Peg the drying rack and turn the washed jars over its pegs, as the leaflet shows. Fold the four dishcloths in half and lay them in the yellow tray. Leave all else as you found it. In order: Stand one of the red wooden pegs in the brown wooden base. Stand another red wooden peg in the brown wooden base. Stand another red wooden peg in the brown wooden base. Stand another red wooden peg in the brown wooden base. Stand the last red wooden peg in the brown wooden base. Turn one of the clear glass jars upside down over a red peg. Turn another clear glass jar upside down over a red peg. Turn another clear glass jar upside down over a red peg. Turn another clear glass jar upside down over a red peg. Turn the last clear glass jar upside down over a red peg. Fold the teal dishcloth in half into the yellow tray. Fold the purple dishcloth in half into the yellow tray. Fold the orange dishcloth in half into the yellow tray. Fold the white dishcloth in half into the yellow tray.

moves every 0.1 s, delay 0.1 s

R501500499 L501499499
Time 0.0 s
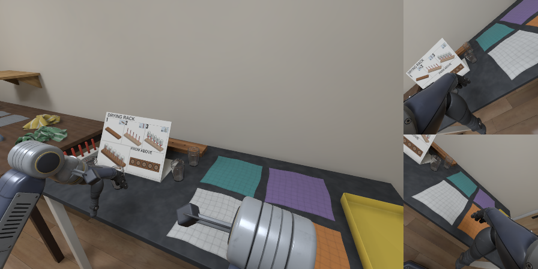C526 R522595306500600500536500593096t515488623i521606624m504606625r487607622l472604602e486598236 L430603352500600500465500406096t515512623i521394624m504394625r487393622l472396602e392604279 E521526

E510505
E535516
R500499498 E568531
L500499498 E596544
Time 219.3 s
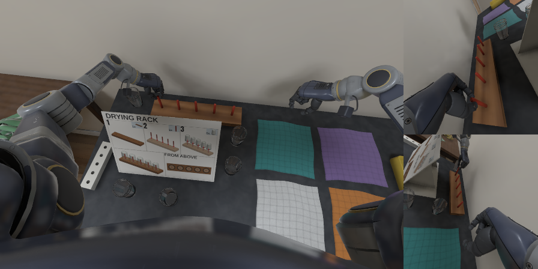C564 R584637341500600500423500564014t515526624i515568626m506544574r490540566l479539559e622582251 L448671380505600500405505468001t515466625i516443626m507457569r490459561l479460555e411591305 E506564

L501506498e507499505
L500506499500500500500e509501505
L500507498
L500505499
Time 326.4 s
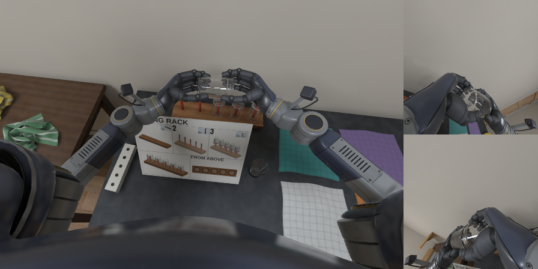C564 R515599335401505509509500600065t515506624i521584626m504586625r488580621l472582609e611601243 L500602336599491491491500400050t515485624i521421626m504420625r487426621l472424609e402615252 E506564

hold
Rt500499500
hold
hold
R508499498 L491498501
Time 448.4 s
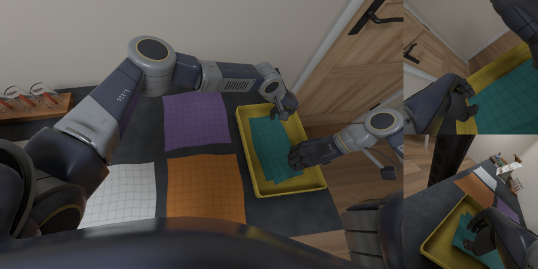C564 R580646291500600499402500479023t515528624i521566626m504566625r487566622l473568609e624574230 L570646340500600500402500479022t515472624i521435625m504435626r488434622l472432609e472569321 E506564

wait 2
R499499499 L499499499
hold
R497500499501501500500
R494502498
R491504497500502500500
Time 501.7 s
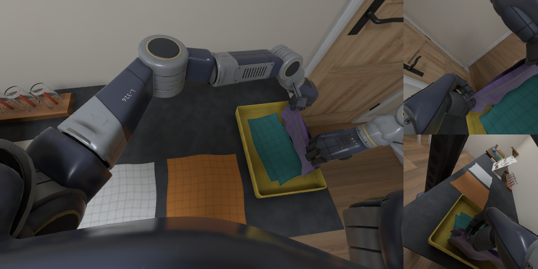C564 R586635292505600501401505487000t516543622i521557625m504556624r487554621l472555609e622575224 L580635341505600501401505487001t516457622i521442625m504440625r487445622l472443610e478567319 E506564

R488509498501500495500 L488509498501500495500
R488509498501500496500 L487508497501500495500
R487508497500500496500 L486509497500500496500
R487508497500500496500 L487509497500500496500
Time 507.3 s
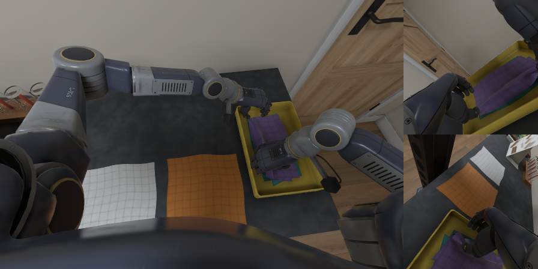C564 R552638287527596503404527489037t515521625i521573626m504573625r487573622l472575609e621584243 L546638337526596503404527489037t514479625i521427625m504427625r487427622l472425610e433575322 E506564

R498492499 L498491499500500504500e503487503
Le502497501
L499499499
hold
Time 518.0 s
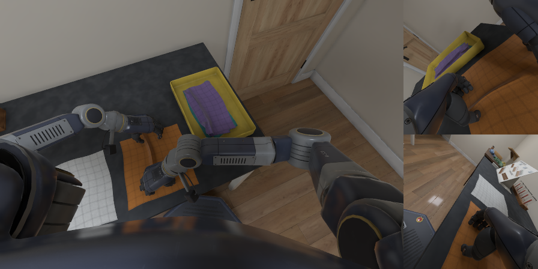C564 R465659276498600500406498465051t515515624i521581626m504582625r487581622l472583610e566608293 L449660323502600501406502465052t515486624i521420625m504419625r487420622l473417609e377577262 E506564

Rt501515498i500493499m500498499 Lt501485498i500507499m500504499l500505500
Rt501520496i500491499m500496499r500497500l500497500 Lt502478496i500510499m500505499
Rt501516497i500493499r500497500l500498500 Lt501482497m500504499r500502500l500501500
Rt501509499i500496500m500497500r500496500l500496500 Lt500493499m500504500r500504500l500504500
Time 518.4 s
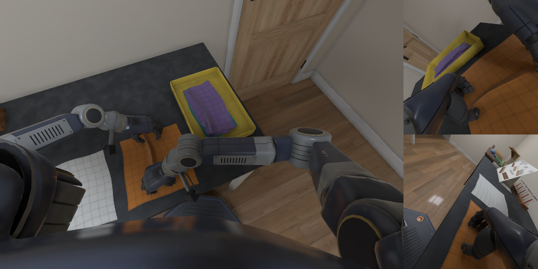C564 R465659277499600500406499465044t515519624i521577625m504579625r487577622l472579610e566608293 L448660323501600500406501465042t515480624i521425625m504422625r487424622l473423609e377577262 E506564

Rt500498501m500498500r500495500l500495500 Lt499502501m500503500r500505500l500505500
Rt499483503i500505501m500503501r500504500l500504500 Lt499505502i500502500r500505500l500505500
Rt499486502i500504501m500501501r500504500l500504500
Rt499486502i500505501 Lt500505501i500500501m500501500r500499500l500499500
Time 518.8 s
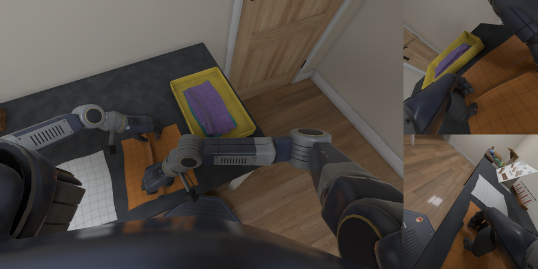C564 R465659276498600500406498465029t516530622i521573625m504575624r487572622l472574610e567608292 L449660322502600501406502465027t516468622i521428625m504425625r487429622l473427609e377578262 E506564

Rt499487501 Lt500509502i500497501m500499501r500495500l500495500
Rt499487501 Lt500512502i500496501m500498501r500493500l500493500
Rt500487501i500504500 Lt500511501i500496500
Rt500488501 Lt500512501i500496500
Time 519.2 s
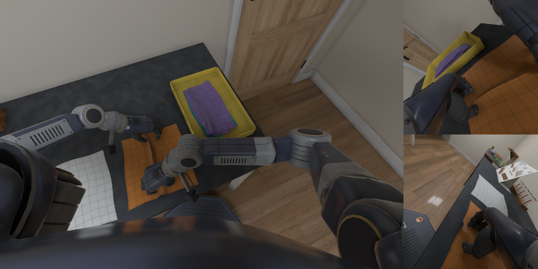C564 R465659276498600500406498465039t515522624i521575626m504577625r487577622l472579610e566608292 L449660323502600501406502465032t515473623i521428625m504425625r487427622l472425609e377578262 E506564

Lt500512501i500496500m500499500l500499500
Rt500489501 Lt500512501i500498500
Rt500489501 Lt500512501i500500499
Rt500489501 Lt500512501i500501500
Rt500500501i500498500m500499500r500495500l500495500 Lt500501500i500501500m500501500r500505500l500505500
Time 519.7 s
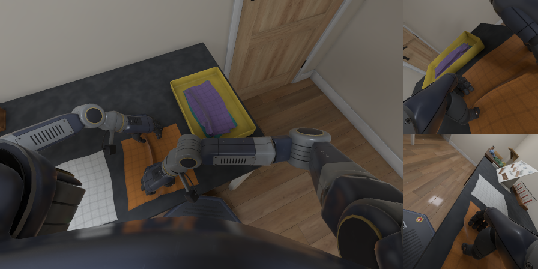C564 R465659276498600500406498465044t515518624i521579626m504576625r487577622l472579610e566608293 L449660323502600501406502465042t515480624i521423625m504424625r487423622l472421609e377578262 E506564

Rt501510499i500494499m500497499 Lt500492499i500504500m500503500
Rt502517497i500490499m500495499 Lt501484497i500508499m500504499
Rt502519496i500490499m500494499r500497500l500498500 Lt501481496i500509499m500505499r500502500l500502500
Rt501515497i500494499r500497500l500497500 Lt501489498m500506499r500503500l500503500
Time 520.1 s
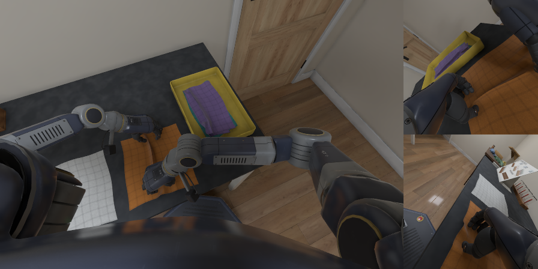C564 R465659277499600500406499465033t515524624i521571625m504572624r487572622l472574610e566608293 L448660323502600501406502465028t516470622i521429625m504425625r487428622l472426609e377577262 E506564

Rt500505499m500497500r500495500l500495500 Lt500499501i500502500r500504500l500504500
Rt499497501i500498500m500498500r500495500l501495500 Lt499504502m500505500r500504500l500504500
R502502499t499495502 Lt499505502r500503500l500503500
Rt499495502i500500501m500499501r500498500l500498500 Lt500505501r500503500l500503500
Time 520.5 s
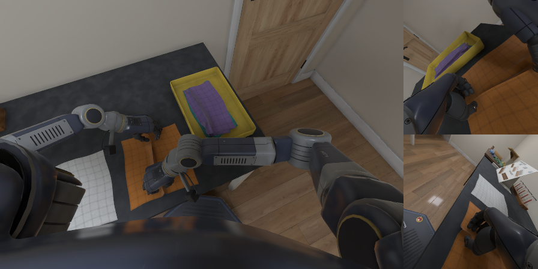C564 R465660276498600500406498465019t516534622i521568624m504569624r487566622l472568610e567608292 L449660322502600501406502465020t516465622i521432625m504428625r487433622l472431609e377578262 E506564

Rt499495502r500498500l500498500 Lm500503500
Lt500505501i500499500
Rm500499500r500498500l500498500 Lr500501500
Lt499504501
Rt499494501i500501500m500501500r500502500l500501500 Lt499506501i500499501m500501500r500498500l500498500
Rt499491501i500503500m500503500r500506500l500506500 Lt499508502i500498501m501500500r500494500l500495500
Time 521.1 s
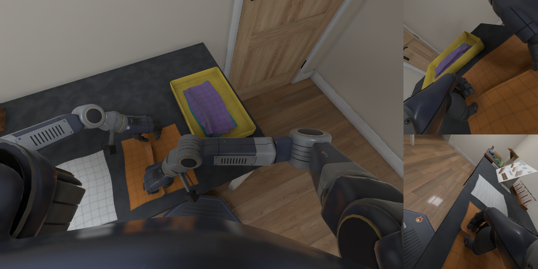C564 R465659276498600500406498465020t516533623i521568625m504568625r487563622l472565610e567608292 L449660322502600501406502465023t516468623i521431625m504429625r487435622l472433609e377578262 E506564

Rt499489501i501504500m500504500r500508500l500509500 Lt500509501i500497500m500499500r500493500l500493500
Rt499488502i501504501r500506500 L499501499t500508501i500497500
Rt500488502i501504501m500503501 Lt500509501i500497500
Rt500494502i500503501m500501501r500497500l500497500 Lt500504501i500499500r500503500l501503500
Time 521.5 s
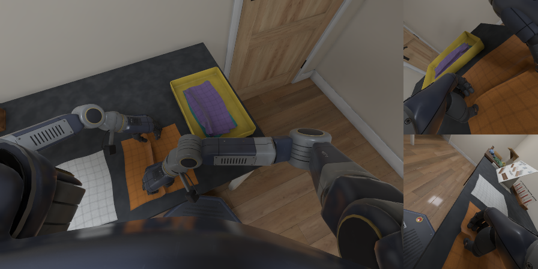C564 R465659276498600500406498465026t515529623i521569625m504571625r487571622l472574610e566608292 L449660322502600501406502465029t515473623i521429625m504428625r487428622l472426609e377578262 E506564

Rt500493502i500500501m500498501r500498500l500498500 Lt500496500i500503500m500502500r500505500l501505500
Rt500492502m500498500 Lt501488498i500507499m500503499
Rt500491502 Lt502483495i500510498m500505499
Rt500496501i500499500r500496500l500496500 Lt501485495i500509498m500506499r500502500l500502500
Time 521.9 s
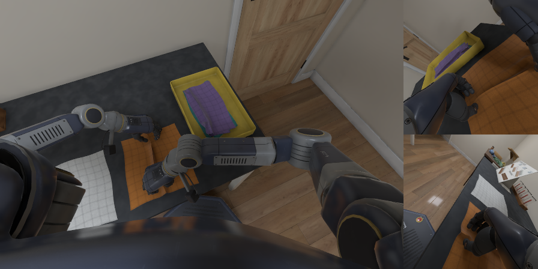C564 R465659276498600500406498465026t515528624i521569626m504570626r487569622l472572610e567608292 L448660322502600501406502465024t515469623i521431625m504429625r487433622l473430609e377578262 E506564

Rt501505499i500495499m500497499r500494500l500493500 Lt501491497m500506499r500502500l500503500
Rt501513497i500491498m500495499r500494500 Lr500503500
Rt501516495i500489497 Lt500501501m500504499r500503500l500503500
Rt501515495i500489497m500496499r500498500l500498500 Lt500500501i500501500m500504500l500503500
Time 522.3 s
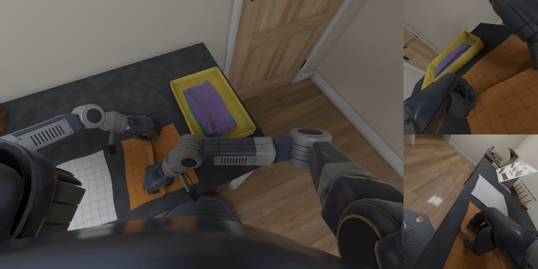C564 R465659276498600500406498465021t515531623i521568625m504567625r487564622l472566610e566608292 L448660322502600501406502465003t517454619i521440623m504433624r487435622l473433609e377578262 E506564

Rt501509497i499490497m500496499r500498500l500497500 Lt500498500i500503500m500504500r500502500
Rr500498500 Lm500504500r500502500l500502500
Ri500493499r500498500 Lt500496499i500503500m500505499r500502500l500502500
Rt501504499i500492499m500498500r500498500l501498500 Lt500495499i500504499r500502500l500502500
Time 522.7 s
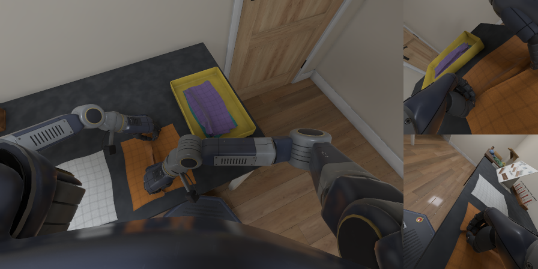C564 R465660276498600500406498465002t516545619i520561624m504562624r487561622l472563610e567609292 L448660322502600501406502465000t517454619i521442623m504436624r487438622l473437609e377578262 E506564

Ri500492498r500498500 Lm500504499r500502500l500502500
Rt501505499i500491498m500497500r500498500l500498500 Lt500495499i499504499m500504500r500502500l500502500
Rt501506498m500497499r500497500l500498500 Lt500495498i499505499r500502500l500502500
Ri499491497m500496499 Li499506499m501504500r500502500l500502500
Rt501507497i499490497r500498500l500498500 Lt501494498m501504499r500502500l500502500
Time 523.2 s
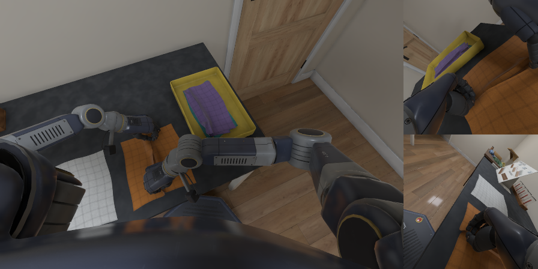C564 R465659276498600500406498465001t516545620i521560625m504560624r487558622l472560610e567609292 L448660322502600501406502465000t516452620i521442624m504440624r487441622l473440609e377578262 E506564

R502502500 L500500499i500507498r500502500l500502500
Lt501493497m500503499r500502500l500502500
Rt501508497r500499500 Li500508497r500502500l500502500
Ri500490497m500496499l500499500 Lt501493497
